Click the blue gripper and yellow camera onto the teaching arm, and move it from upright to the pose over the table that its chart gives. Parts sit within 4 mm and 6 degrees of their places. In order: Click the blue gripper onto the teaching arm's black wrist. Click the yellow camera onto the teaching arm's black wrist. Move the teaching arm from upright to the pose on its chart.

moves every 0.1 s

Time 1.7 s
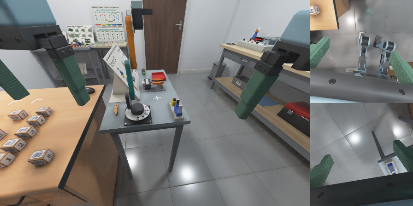C538 R551526280500600501401500513110e616508258 L456524287500600500599500487110e390506279

hold
B501499502
B503495507
B506490513
B509485520
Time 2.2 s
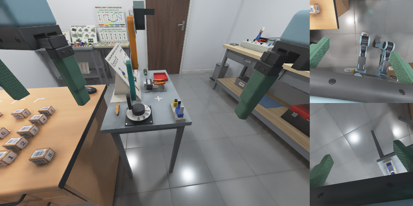C538 R551526280500600501401500513110e615509257 L456524287500600500599500487110e390506280

B512480527
B515476533
B517473537
B519471541
B521468545
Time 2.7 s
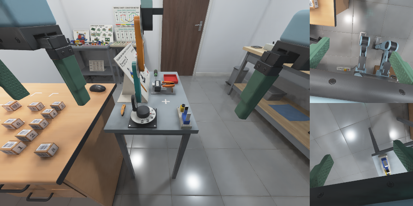C538 R551526280500600501401500513110e615508255 L456524287500600500599500487110e389506280

B522466548
B523465549
B523464550
B523464550
B523466549
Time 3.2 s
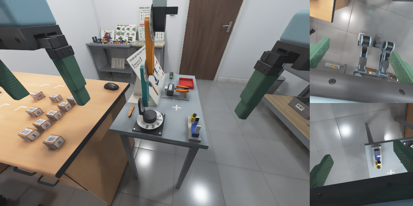C538 R551526280500600501401500513110e615508258 L456524287500600500599500487110e390506279

B522467547
B520469544
B518472539
B516475534
B514478530
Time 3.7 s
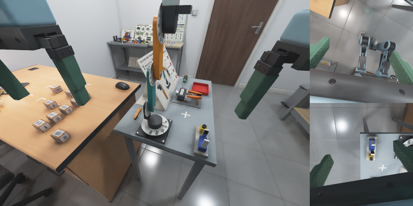C538 R551526280500600500401500513110e615508256 L456524287500600500599500487110e389506280

B511483524
B508487518
B505492511
hold
hold
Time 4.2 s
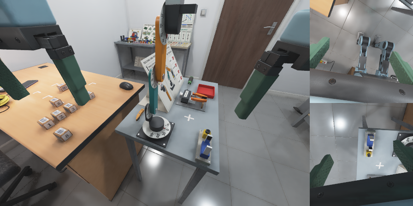C538 R551526280500600500401500513110e615508258 L456524287500600500599500487110e389505279

hold
hold
hold
hold
R500496499e500495498 L500496499e500496499
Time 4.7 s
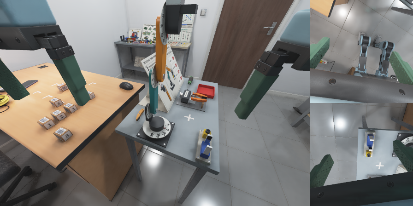C538 R551526280500600501401500513110e616508258 L456524287500600500599500487110e390506279

R500490499e500489497 L500490499e500490498
R500484499e499483496 L500484499e500484497
R500479499e498480496 L500479499e500480496
R500474500501500500500e497478497 L500475500501500500500e502478496
R500475500e497478497 L500475500e502478497
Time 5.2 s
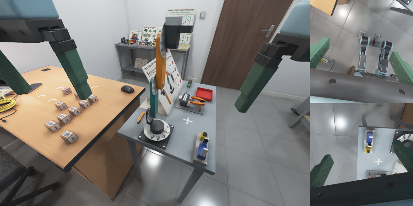C538 R551524282500600501401500513110e615509259 L457522290500600501599500487110e391506280

R499479500e498478496 L500478500e500479496
R499481500e499480497 L500480500e500480496
R500480500e499480497 L500481500e500480497
R500480501e499479497 L500480500e500479497
R500478501e499478497 L500478501e500478496
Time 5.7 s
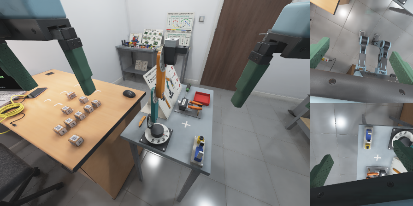C538 R551525285500600502401500513110e615508260 L457522292500600501599500487110e391505281

R500478500e499478497 L500478501e501478496
R500480500e499479497 L500480500e500480497
R500479500e499479497 L500479500e501479497
R500479500e499479497 L500479500e501479497
R500480500e499479497 L500479500e501479497
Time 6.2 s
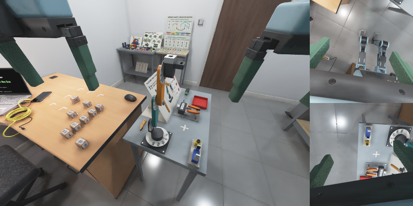C538 R552524288500600501401500513110e614509261 L458522296500600501599500487110e392506283

R500481500e499480497 L500481500e500480497
R500485501e500482497 L500485501e499482498
R500491501499500500500e501487498 L500492501499500500500e498487498
R501497501 L500498501
R501501501
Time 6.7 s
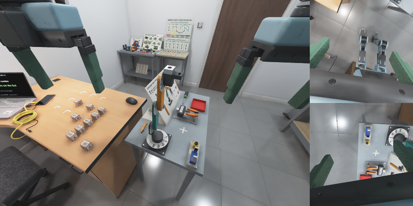C538 R552528291500600500401500513110e615509263 L458526299500600500599500487110e392507284

R500500500
hold
hold
R500506501499504502470e504498495
R501515502498508504500e509498490
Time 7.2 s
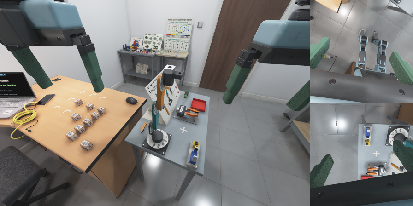C538 R552530292498600500402498517102e616509262 L458525299500600500599500487110e392507284

R502523503497512506500e513501487
R502528503496515507500e515507488
R502530504496516507500e514513492
R501530504496516507500e514518494
R501530504496516508500e514519493
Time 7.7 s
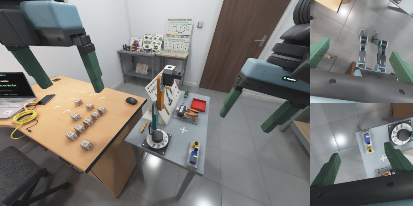C538 R553545294485599495411488545080e623514257 L458525299500600500599500487110e392506284

R501530504496516508500
R501530505496516507500
R502530505496516507500
R502530505496516507500
R502529505496516507500
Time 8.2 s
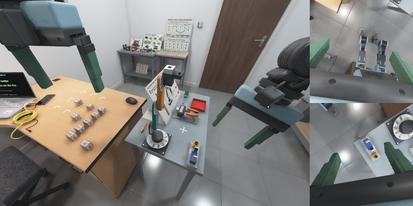C538 R554561297471595494429482568080e630525253 L458525299500600500599500487110e392507284

R501529505496516508500
R501530505496516508500
R501530505496516507500
R502529506496516507500
R502529506496516507500
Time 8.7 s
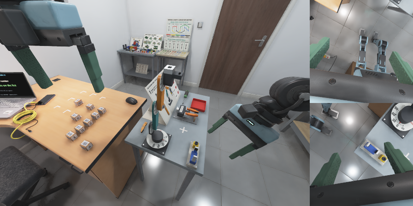C538 R555577300456590498456480587080e635535247 L458525299500600500599500487110e392507284

R502530506496516507500
R502529506496516508500
R502529506496517507500
R502529506496517507500
R502530506496516507500
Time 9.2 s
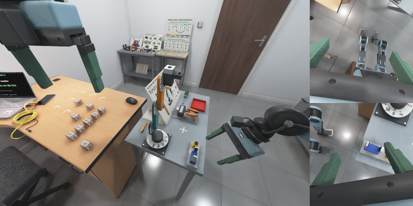C538 R556595304444582508491485598080e638544241 L458525299500600500599500487110e392507284

R503530507496516507500e504509491
R503529507496516507500
R503528507496516507500
R503530506496516507500
R503530507497516508500
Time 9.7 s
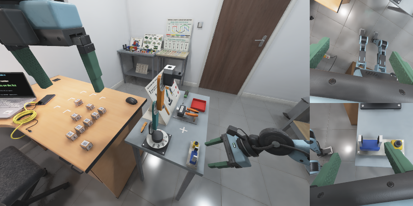C538 R558612307437575520522493597080e639550238 L458525299500600500599500487110e392506284

R503528507497516507500
R503524505497514506500
R502518504497510504500
R501510502498505502500
R500503501500502501500
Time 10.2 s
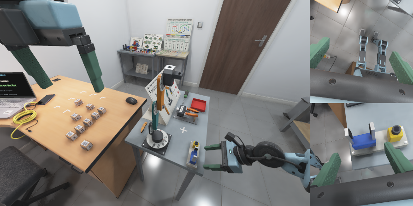C538 R559622310435571528540500592080e639555236 L458525299500600500599500487110e392506284

hold
hold
R497504502500500500489
R493509505
R488516507
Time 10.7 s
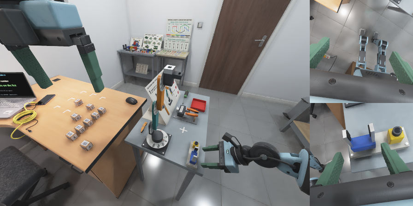C538 R557624311435570529541500591069e638557238 L458525299500600500599500487110e392506284

R485520509500500500497
R484519508e489508519
R486516507
R490512505
R492510503
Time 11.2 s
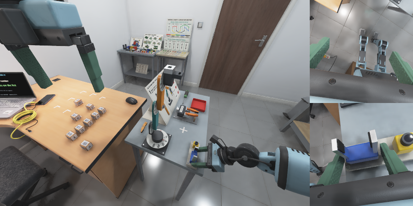C538 R549633315435570529541500591066e633561246 L458525299500600500599500487110e392506284

R495505502
hold
hold
R501500500500500500460
R501500500500500500460
R500500500500500500460
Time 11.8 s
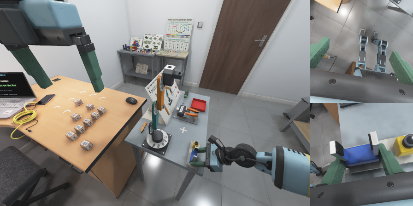C538 R548634315435570529541500591056e632562248 L458525299500600500599500487110e392506284

R500500500500500500490
R500500500500500500490
R500500500500500500490
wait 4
R500491500
R500481500
R499471501
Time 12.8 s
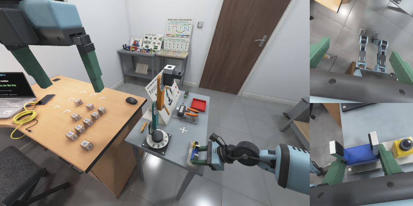C538 R548629315435570529541500591055e633560247 L458525299500600500599500487110e392506284

R498464502
R496455504
R494450506e502477503
R492447508e500475506
R491446508
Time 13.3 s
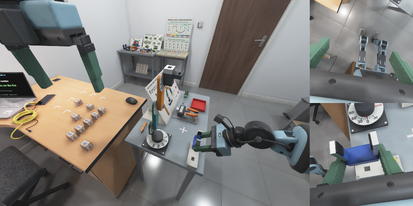C538 R546602318435570529541500591055e634549247 L458525299500600500599500487110e392506284

R491446508
R492446509
R492447509
R492447509e495477508
R492446509e492474510
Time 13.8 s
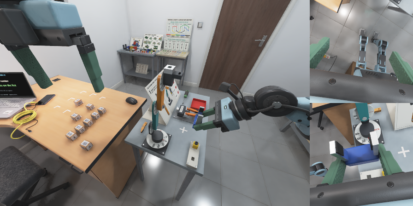C538 R542576322435570529541500591055e632538251 L458525299500600500599500487110e392506284

R492446508
R492446509
R492447509
R492446509
R492446509e484475512
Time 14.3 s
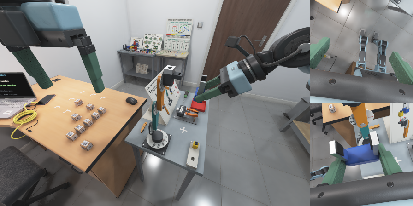C538 R537543327435570529541501591055e626526258 L458526299500600500599500487110e392507284

R490446510e481471512
R487448510
R479454514
R471464517
R463478520
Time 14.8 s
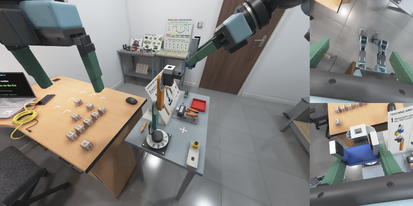C538 R525519334435570528540501591055e613512266 L458525299500600500599500487110e392506284

R460490520501500500500
R467498515
R478500510
R490501505
hold
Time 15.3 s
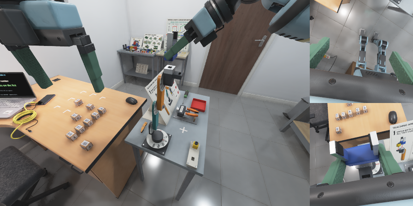C538 R512518340435570529540500591055e599509274 L458525299500600500599500487110e392506284

hold
hold
R499503498
R499507496
R499510496
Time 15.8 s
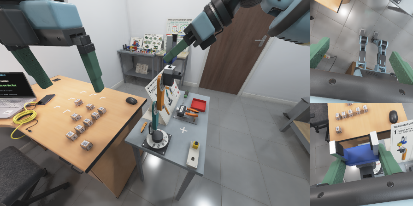C538 R512520339435570529540500591055e600510274 L458525299500600500599500487110e392506284

R500510499
R500509500
R501509500
R500509500
R500507500
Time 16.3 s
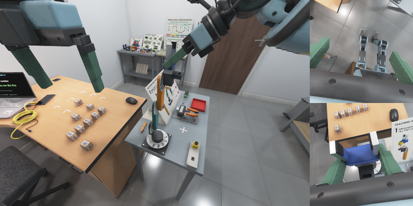C538 R512524339435570529541500591055e602512274 L458525299500600500599500487110e392507284

R500505500
R500504500
R500502500e500498499
R500500500e500496498
R500499500
hold
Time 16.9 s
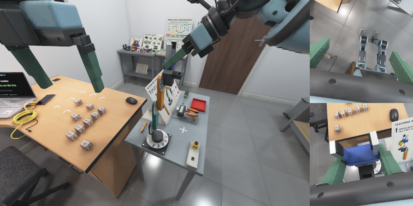C538 R512524339435570529540500591055e602511273 L458525299500600500599500487110e392507284

hold
hold
R500499500500500500521
hold
hold
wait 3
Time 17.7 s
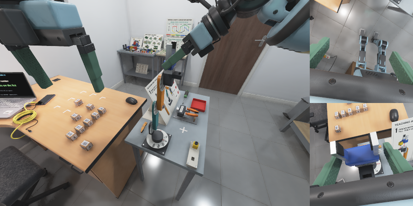C538 R512524339435570529541500591076e602511273 L458525299500600500599500487110e392506284

R507500497
R517499493
R531501487
R540505483500500500484
R542517484
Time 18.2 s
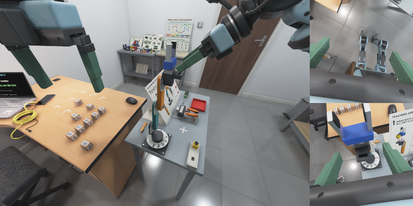C538 R524525334435570529541500591067e612514267 L458525299500600500599500487110e392507284

R538530487
R529542491 L500500501
R521547495e521523485
R517550498e515521489
R516550499e514522489
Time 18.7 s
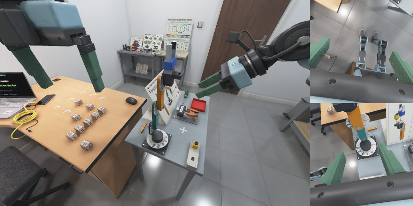C538 R539547330435570529541500591060e626526258 L458525299500600500599500487110e392506284

R516551498e513523488
R516551498
R516551498
R516552498
R516550499
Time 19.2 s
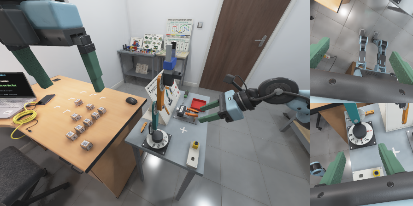C538 R547572329435570529541500591060e632540252 L458525299500600500599500487110e392507284

R516550499
R516551499e503518494
R516551498
R516550498
R517550499
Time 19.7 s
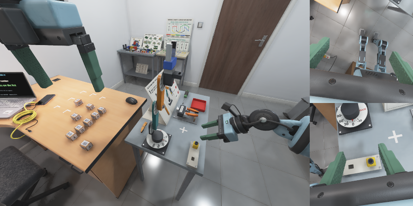C538 R557603328435570529540500591060e634551248 L458525299500600500599500487110e392506284

R516549499
R514546499
R511535499
R507522499
R503510500
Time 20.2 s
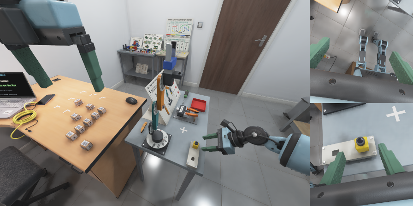C538 R564624328435570529540500592060e633561246 L458525299500600500599500487110e392506284

hold
hold
hold
hold
R495505502500500499481e497498506
R490511504500500499478
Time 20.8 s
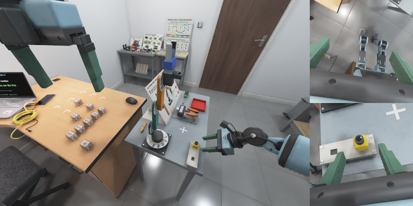C538 R563626328435571529541499591060e632561247 L458525299500600500599500487110e392506284

R486514505
R486516505
R487514505
R490511505
R495507503
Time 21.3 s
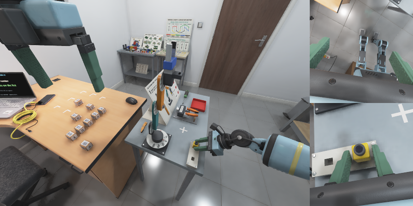C538 R556633331436571529540499591038e627565253 L458525299500600500599500487110e392506284

hold
hold
R500499500500500500462
hold
R500500500
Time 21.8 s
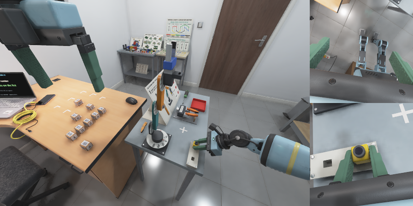C538 R556634331436571529540499591028e627565253 L458525299500600500599500487110e392506284

hold
hold
hold
R500492500
R500482500
R499471500
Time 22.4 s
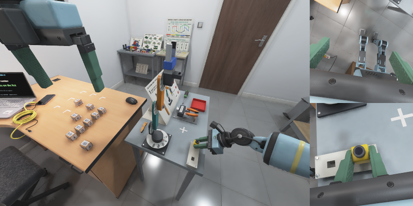C538 R556630331436571529540499591027e628563253 L458525299500600500599500487110e392506284

R497463500
R494455500
R491449499e505474501
R489446499e504472501
R489446499e502475502
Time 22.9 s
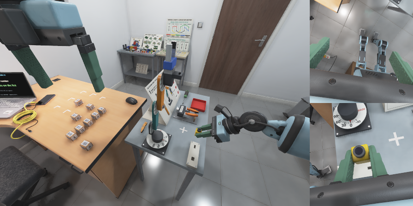C538 R552602331436571529541499591027e631551252 L458525299500600500599500487110e392507284

R488446499e501477502
R488447499e500477502
R488446499e497477505
R488447499e497477504
R488446499
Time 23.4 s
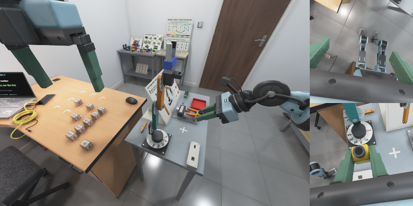C538 R546575330436571529541499591027e631538254 L458525299500600500599500487110e392506284

R489445499
R489446499
R488446500
R488446500e489474507
R488446500e487472507
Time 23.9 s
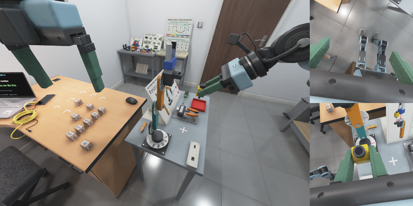C538 R539542330436571529541499591027e626525258 L458525299500600500599500487110e392507284

R485447501e483473510
R481452503e479475513
R471465509e474478517
R464480513
R468492513
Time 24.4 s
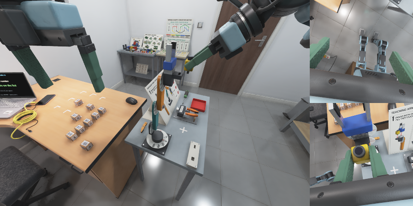C538 R524523333436571528540500592027e613513266 L458525299500600500599500487110e392506284

R478499510
R490501505
R498501501
hold
hold
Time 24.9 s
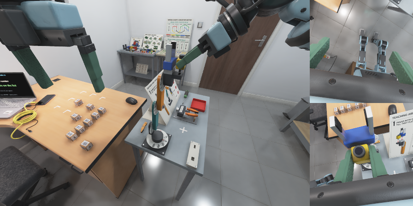C538 R520524335435571529541500591027e609512269 L458525299500600500599500487110e392507284

R499503501
R499505501
R500506500
R500507500
R500507500
